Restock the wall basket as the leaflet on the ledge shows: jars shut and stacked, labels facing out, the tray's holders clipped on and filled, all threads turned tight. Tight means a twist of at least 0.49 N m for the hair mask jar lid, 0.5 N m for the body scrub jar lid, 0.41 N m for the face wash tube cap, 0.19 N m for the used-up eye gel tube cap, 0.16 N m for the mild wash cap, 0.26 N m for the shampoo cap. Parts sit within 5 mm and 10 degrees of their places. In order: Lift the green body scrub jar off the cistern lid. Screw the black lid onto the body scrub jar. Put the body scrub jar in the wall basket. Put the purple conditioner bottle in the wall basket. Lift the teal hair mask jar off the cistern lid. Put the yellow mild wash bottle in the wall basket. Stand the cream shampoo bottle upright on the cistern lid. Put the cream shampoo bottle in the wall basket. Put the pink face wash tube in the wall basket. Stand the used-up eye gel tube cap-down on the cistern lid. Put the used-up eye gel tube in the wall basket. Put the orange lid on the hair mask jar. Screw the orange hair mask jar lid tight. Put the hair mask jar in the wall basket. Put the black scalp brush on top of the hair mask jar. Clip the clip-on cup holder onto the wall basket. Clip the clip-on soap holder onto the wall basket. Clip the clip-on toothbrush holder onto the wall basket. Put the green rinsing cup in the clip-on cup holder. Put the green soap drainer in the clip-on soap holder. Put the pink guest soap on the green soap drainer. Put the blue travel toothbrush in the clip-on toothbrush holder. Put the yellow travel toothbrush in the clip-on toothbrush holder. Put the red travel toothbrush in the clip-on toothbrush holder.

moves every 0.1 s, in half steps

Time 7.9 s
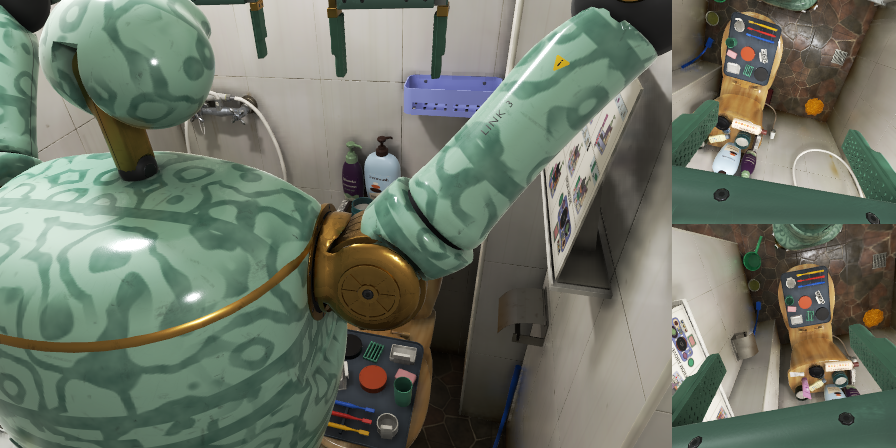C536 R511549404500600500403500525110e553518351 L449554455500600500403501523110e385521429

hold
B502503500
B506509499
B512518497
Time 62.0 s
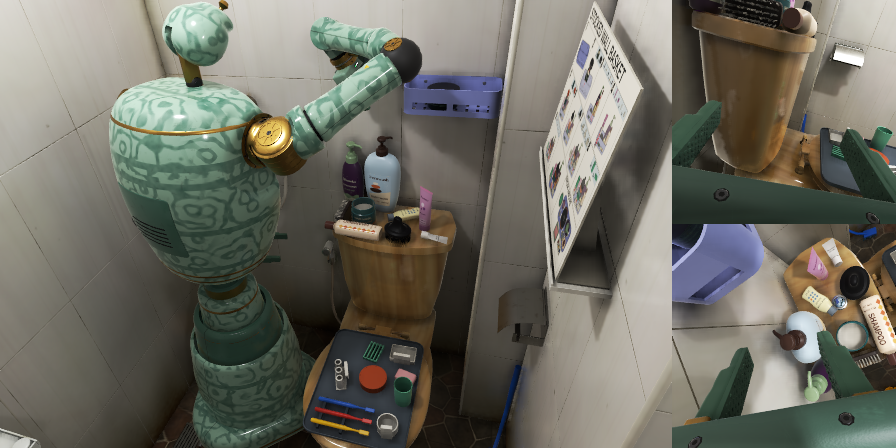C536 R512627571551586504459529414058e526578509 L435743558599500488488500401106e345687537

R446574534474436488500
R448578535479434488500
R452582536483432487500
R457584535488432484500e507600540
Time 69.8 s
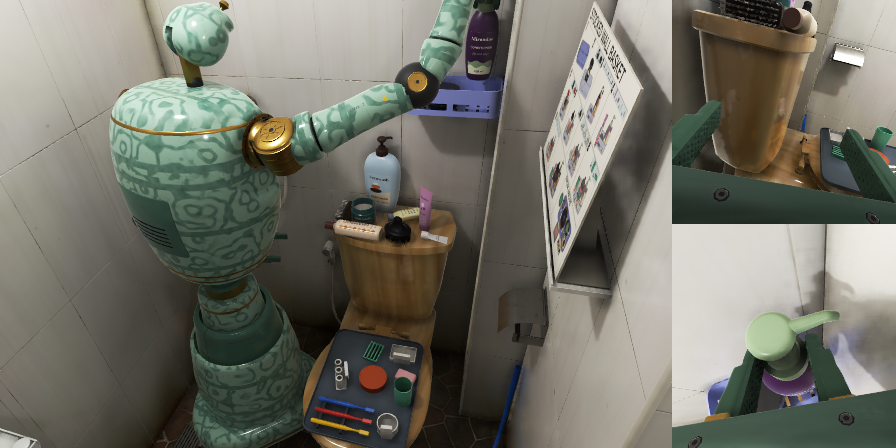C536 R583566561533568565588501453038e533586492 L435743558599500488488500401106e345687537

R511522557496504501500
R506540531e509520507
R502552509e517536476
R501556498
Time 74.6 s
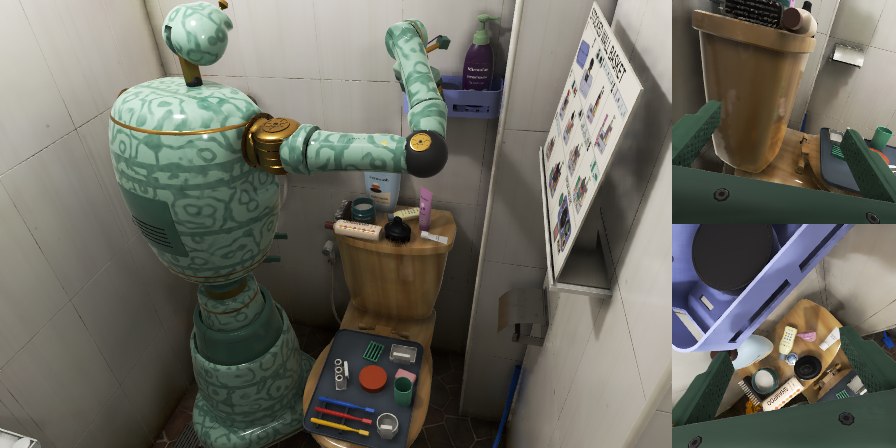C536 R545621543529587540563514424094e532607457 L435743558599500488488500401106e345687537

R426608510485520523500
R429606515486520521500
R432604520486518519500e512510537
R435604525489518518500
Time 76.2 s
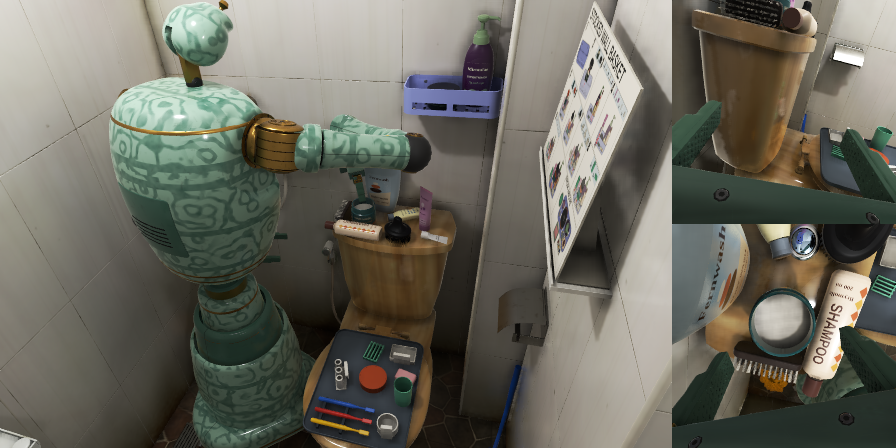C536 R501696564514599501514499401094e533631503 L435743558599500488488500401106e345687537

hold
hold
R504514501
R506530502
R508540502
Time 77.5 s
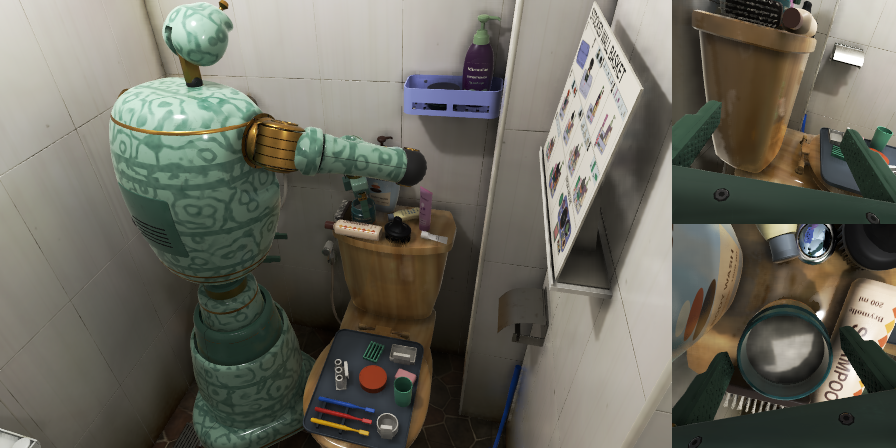C536 R504712565514599503515500401094e530640502 L435743558599500488488500401106e345687537

R499498498500500500460
R501498498500500500460
R500498500500500500460
R500498500500500500490
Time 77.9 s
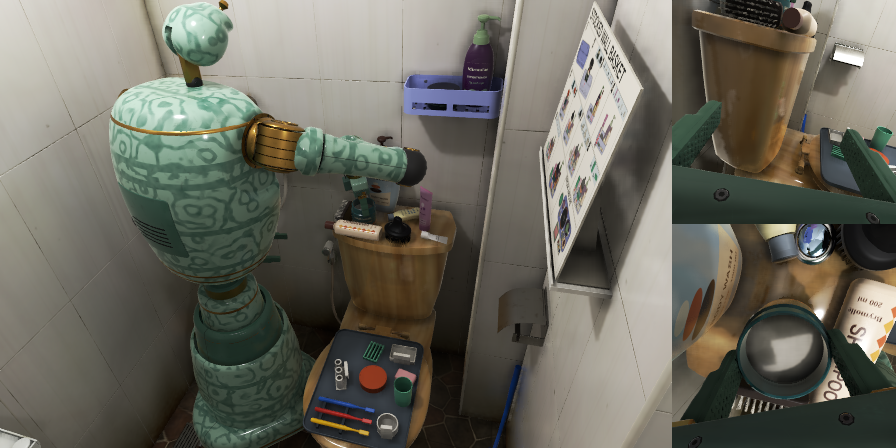C536 R504712565514599503515500401074e530640502 L435743558599500488488500401106e345687537

R500498500500500500490
R500498500500500500490
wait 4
R498480499500502500500
R494458498500504500500
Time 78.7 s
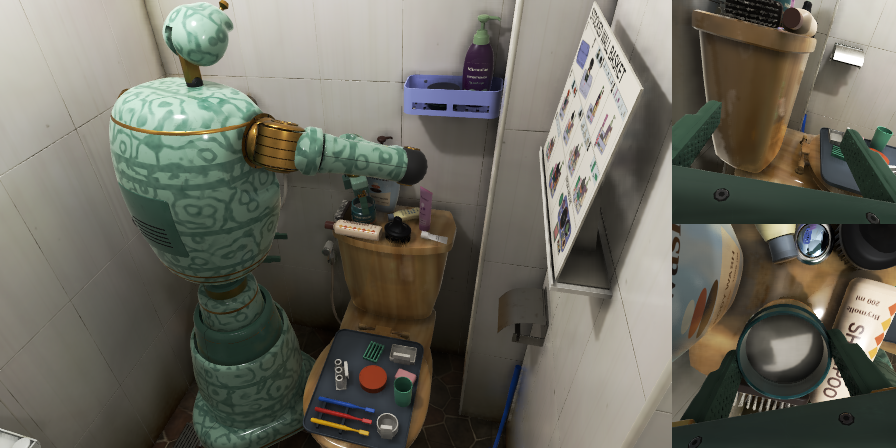C536 R503709565514599502514500401074e531639502 L435743558599500488488500401106e345687537

R484430497500514500500
R474408495500526500500
R460396493498538501500
R448396493498548501500
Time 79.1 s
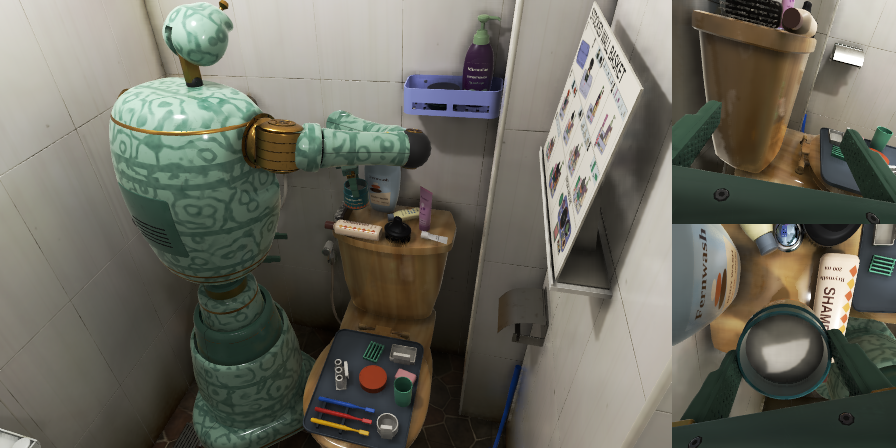C536 R497690563514599499492500400074e533629505 L435743558599500488488500401106e345687537

R430408497500556500500
R417430499502564501500
R404478501504566501500
R401524505503560503500
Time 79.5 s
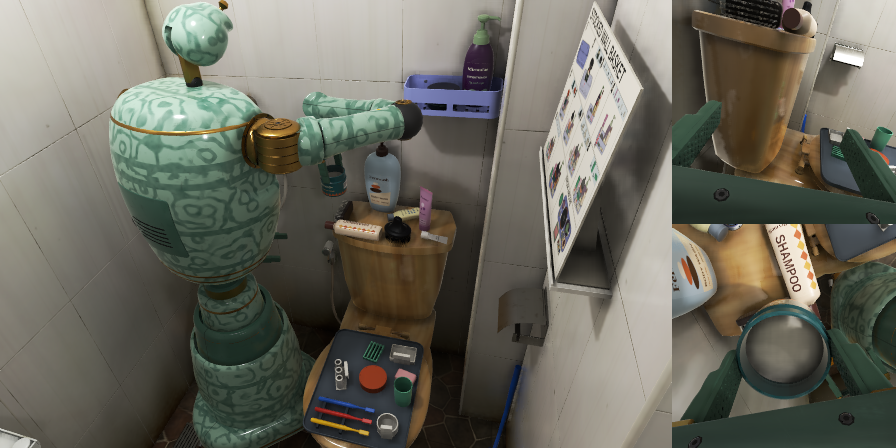C536 R479681563513599495449503414074e530617518 L435743558599500488488500401106e345687537

R407562506503550503500
R419582506505542504500
R429596500505538504500
R439604495503534503500
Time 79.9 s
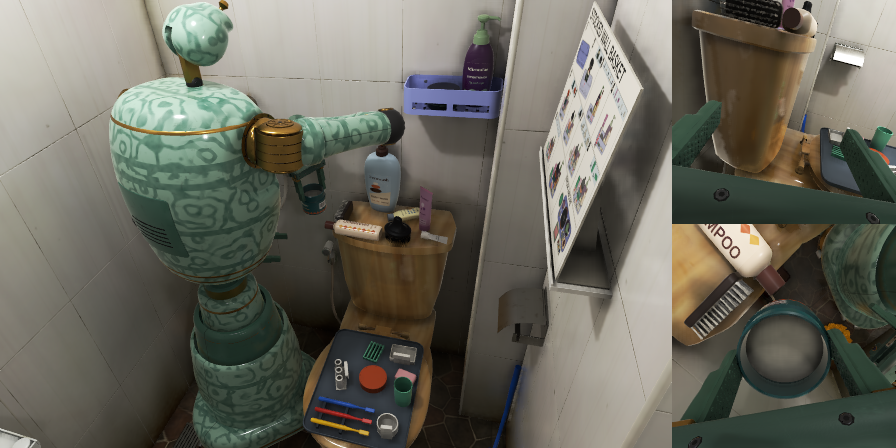C536 R463699564510599495425504434074e521626531 L435743558599500488488500401106e345687537

R451610488501536502500
R466612482501540504500e470588487
R479612473499546504500
R482610468495550503500
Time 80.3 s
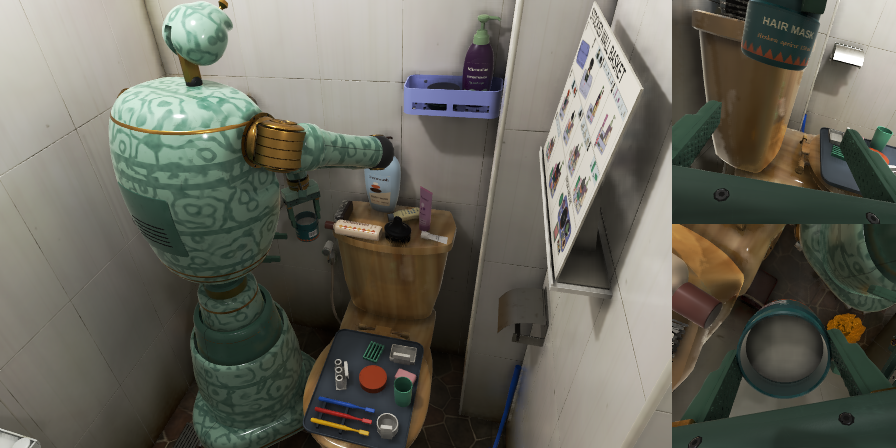C536 R456723560506599491408502460074e514644530 L435743558599500488488500401106e345687537

R469592477493542502500
R453574489494530500500
R455546497496516499500
R467522499
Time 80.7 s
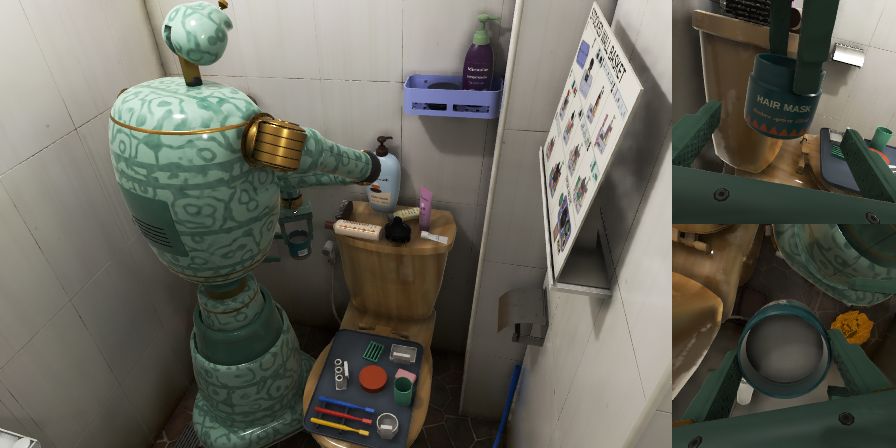C536 R449736558504599486403501477074e505655531 L435743558599500488488500401106e345687537

R483508501
hold
R498498499
hold
L502498499
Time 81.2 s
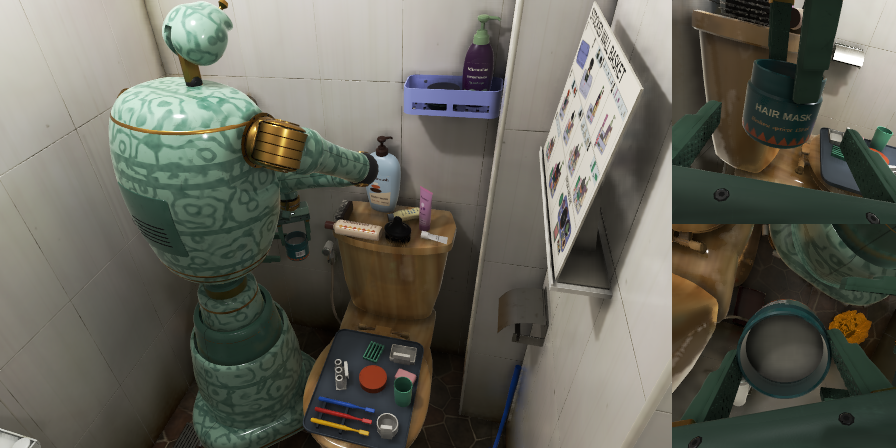C536 R446737558503599487403500478074e503656531 L435743558599500488488500401106e345687537

L519498499
L540498497
L556498495
L560498494
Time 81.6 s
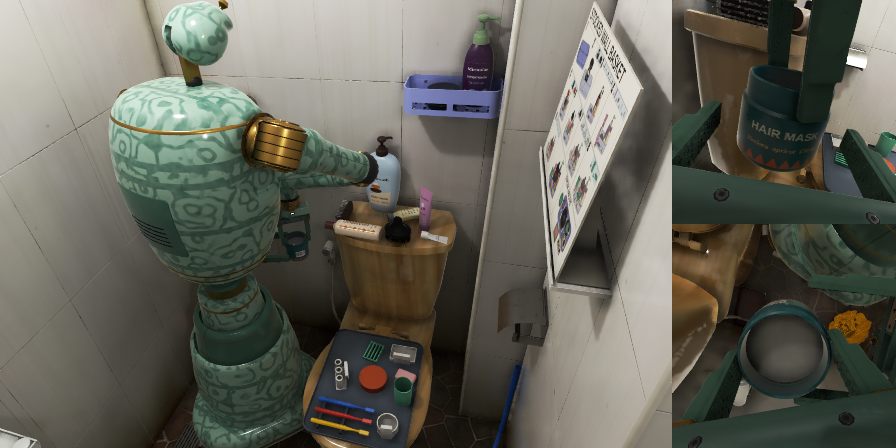C536 R446737558503599487403500478074e503656531 L444743558599500488488500401106e350688538

L551498496
L537498496
L518500497
hold
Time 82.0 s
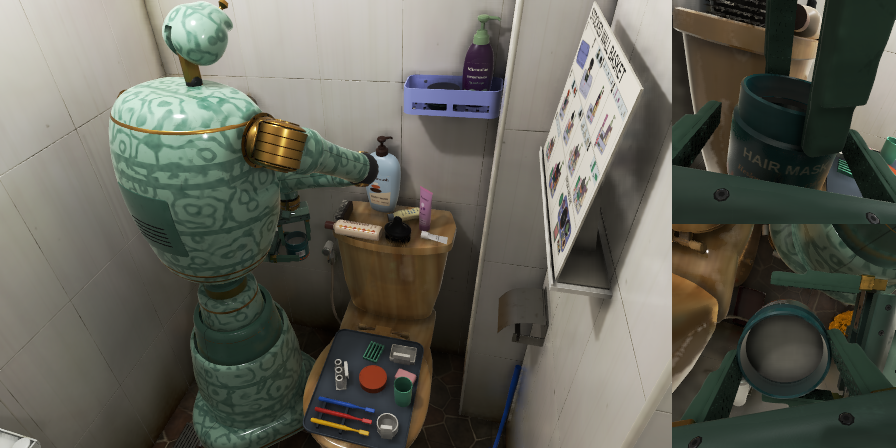C536 R446737558503599487403500478074e503656531 L451743557599500488488500401106e356688539

hold
L500498500500500500460
L500500500500500500460
L500500500500500500460
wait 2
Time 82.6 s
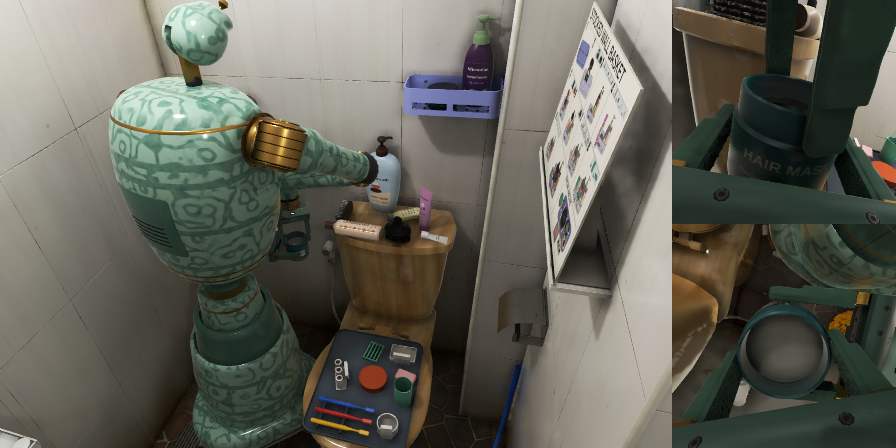C536 R446737558503599487403500478074e503656531 L451743557599500488488500401082e356688539

L498500499500500500460
L498500499500500500490
L498500499500500500490
L498498499500500500490
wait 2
L500500500
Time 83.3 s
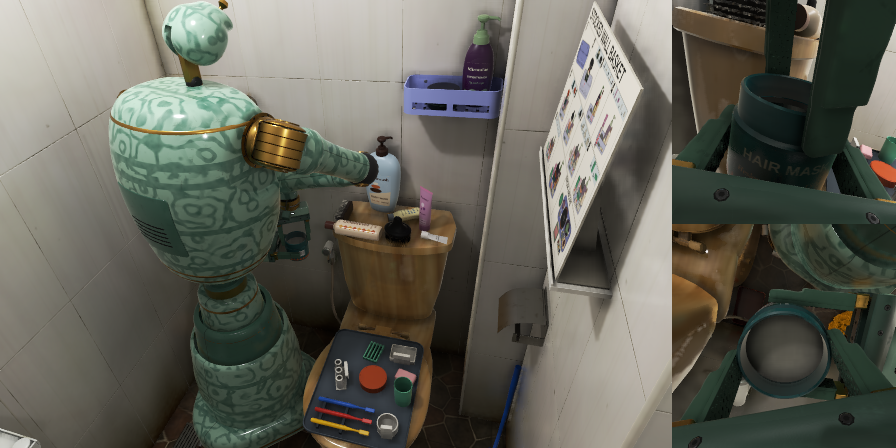C536 R446737558503599487403500478074e503656531 L451743557599500488488500401076e356688539

hold
hold
R500500500500500500515
hold
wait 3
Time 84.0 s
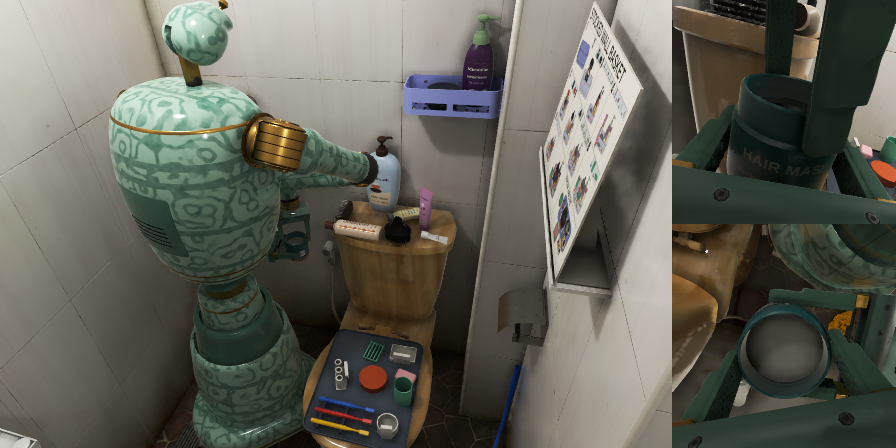C536 R446737558503599487403500478074e503656531 L451743557599500488488500401076e356688539

hold
hold
hold
R500496500
R499478502
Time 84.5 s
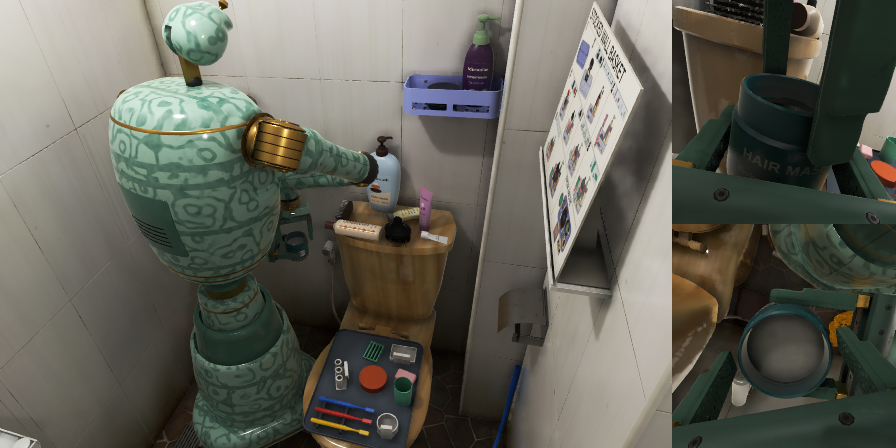C536 R446737558503599487403500478089e503656531 L451743557599500488488500401076e356688539

R498458506
R498438508497498497500
R504424507493490494500
R530422503486472483500
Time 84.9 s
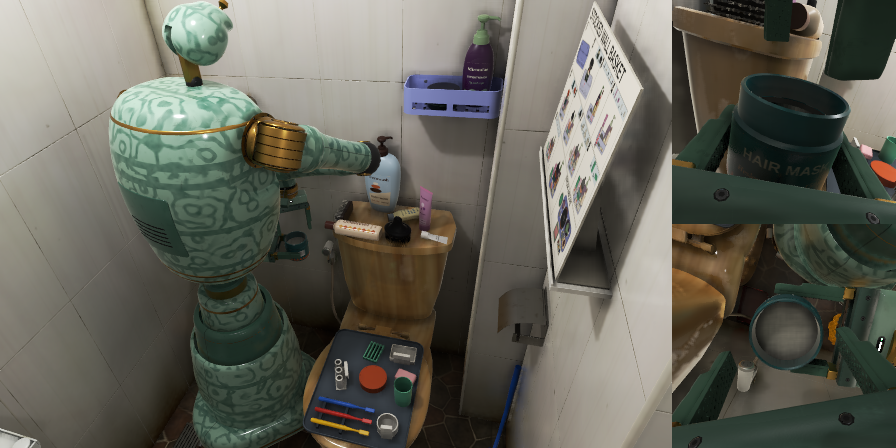C536 R447725559506599485403502475089e505649536 L451743557599500488488500401076e356688539

R561430497479452473460
R581444494473440471460
R591456493470436473464
R598464493470436475500
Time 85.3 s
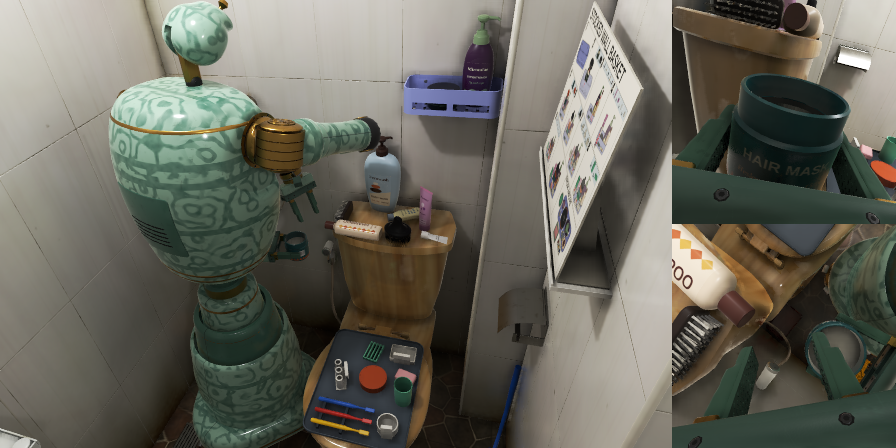C536 R462713559532592477422511438044e506635543 L451743557599500488488500401076e356688539

R604468494469434477500e517468499
R606474499471434477500e522480488
R609482504472434475500e526490481
R612494507475434472500
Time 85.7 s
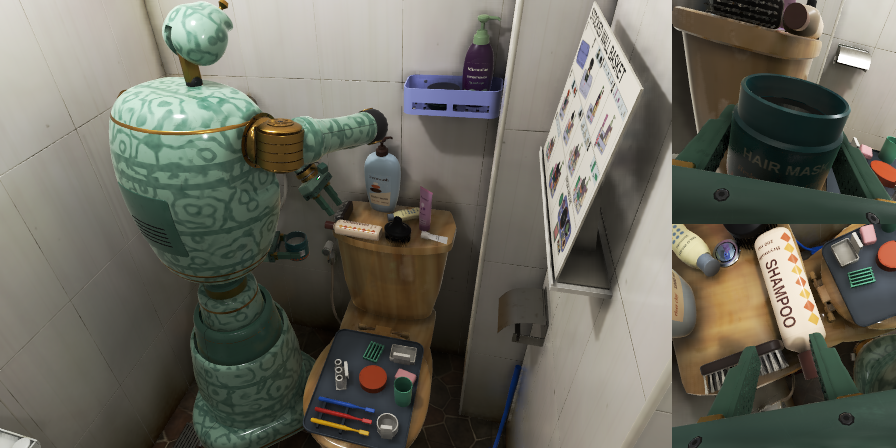C536 R485707559557580481462505408045e511630540 L451743557599500488488500401076e356689539

R614506510480436469500
R609516511482438468500
R597522511485444466500
R569522507489458472500
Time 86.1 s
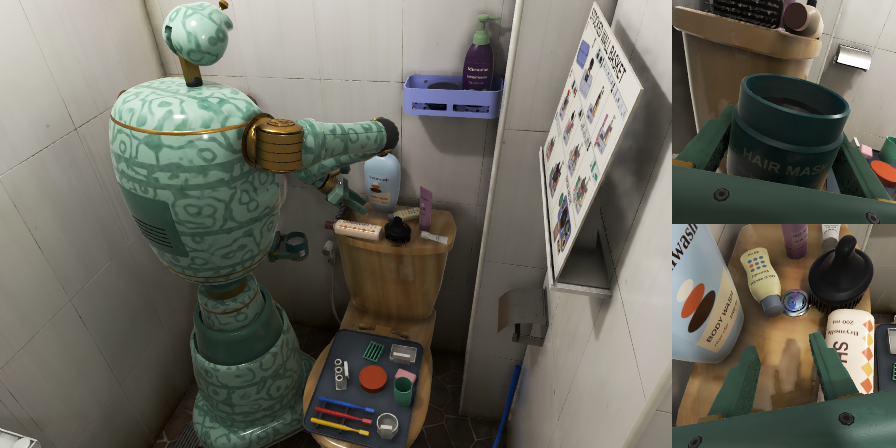C536 R507710561577564501506495400045e518634532 L451743557599500488488500401076e356689539

R543516504493474481500
R520508502496486491500
hold
R501502498
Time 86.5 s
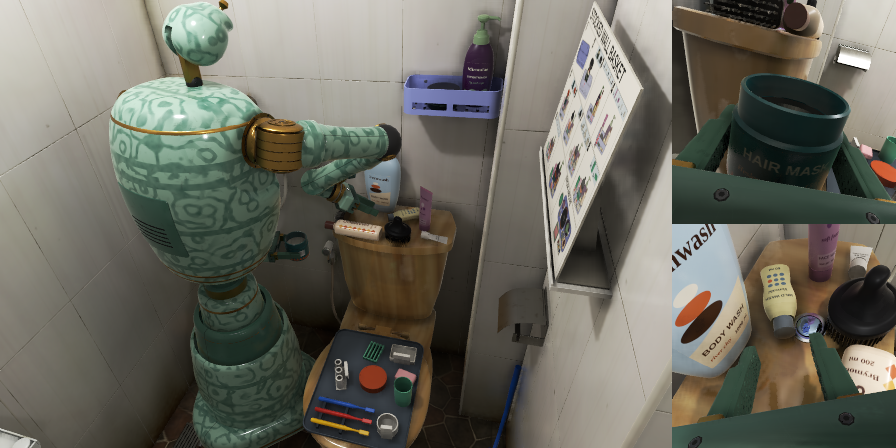C536 R513712562582557509517491402045e519637529 L451743557599500488488500401076e356689539

hold
R502502501
R512508501
R522518502
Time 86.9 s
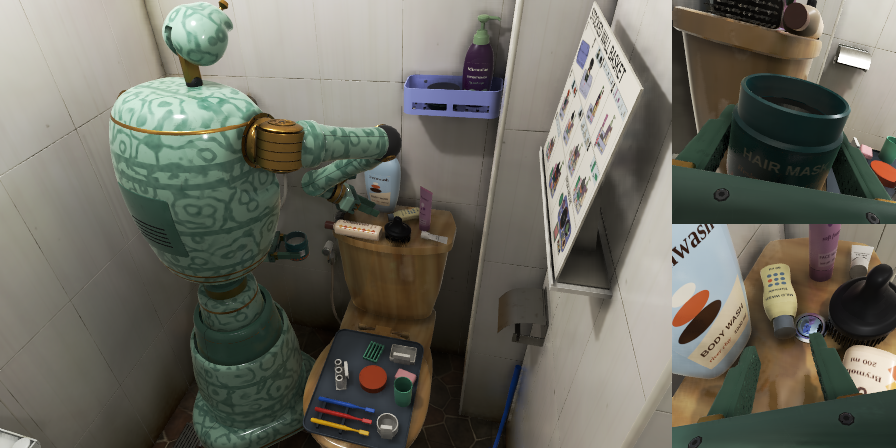C536 R513713562582557509517491402045e519637529 L451743557599500488488500401076e356689539

R530524503
R534526504502500501500e508520473
R534526504e509526467
R531522501e507518475
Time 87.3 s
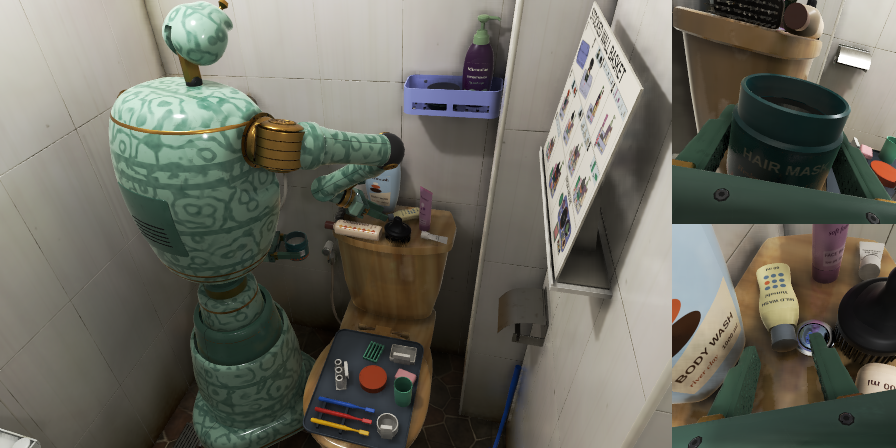C536 R520718563582557509517491402045e520641524 L451743557599500488488500401076e356689539

R525518501
R520512504
R510506501
hold
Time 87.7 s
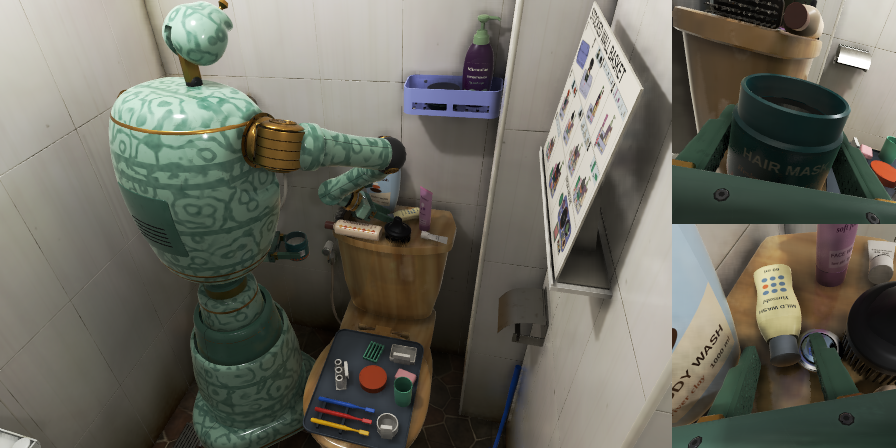C536 R525722564582557509517491402045e521642522 L451743557599500488488500401076e356689539

hold
R500500500500500500460
R500500500500500500460
R498500499500500500470
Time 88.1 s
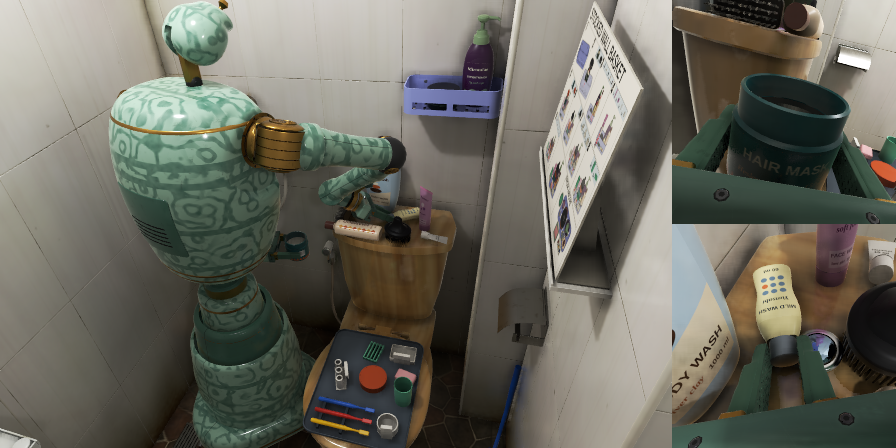C536 R525722564582557509517492402023e521642522 L451743557599500488488500401076e356688539

hold
hold
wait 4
R501500498
hold
